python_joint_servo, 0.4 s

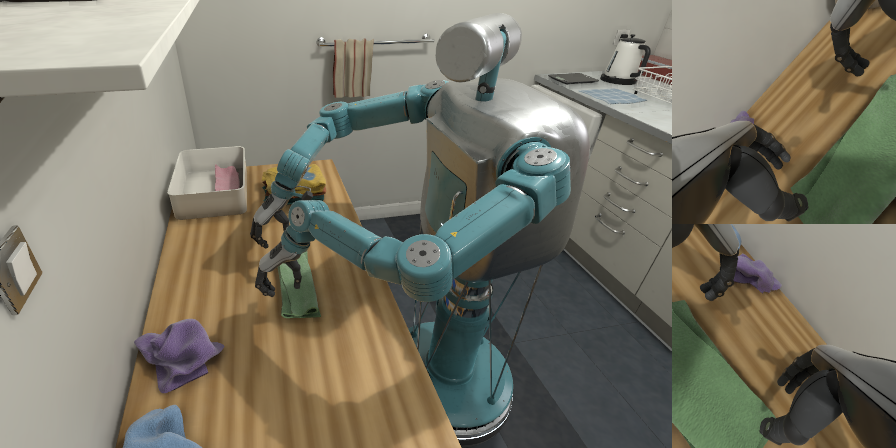R joints 82 28 -86 87 54 -69 56, 578 -109 78, -17 -2 -99, 98 14 -17, 46, tips 15 16 124, 21 77 125, 4 77 125. L joints 78 24 -79 85 49 -74 54, 578 89 78, -17 3 -98, -98 13 18, 46, tips 15 -16 124, 21 -77 125, 4 -77 125. Torso joints 276. Base. Camera 625 849 772, -19 -81 -56, -97 22 0
right.servo_j([1.438, 0.486, -1.503, 1.511, 0.934, -1.204, 0.974])
right.gripper.move(0.046)
right.move_thumb(0.015, 0.016, 0.124)
right.move_index(0.021, 0.077, 0.125)
right.move_middle(0.004, 0.077, 0.125)
left.servo_j([1.355, 0.416, -1.378, 1.475, 0.856, -1.292, 0.946])
left.gripper.move(0.046)
left.move_thumb(0.015, -0.016, 0.124)
left.move_index(0.021, -0.077, 0.125)
left.move_middle(0.004, -0.077, 0.125)
torso.move(0.276)
base.move(0.000, 0.000, 0.000)

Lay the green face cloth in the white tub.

right.servo_j([1.375, 0.459, -1.535, 1.464, 0.872, -1.138, 0.998])
right.move_thumb(0.015, 0.015, 0.124)
left.servo_j([1.306, 0.392, -1.426, 1.422, 0.809, -1.212, 0.966])
left.gripper.move(0.047)
left.move_index(0.021, -0.078, 0.126)
left.move_middle(0.004, -0.078, 0.125)
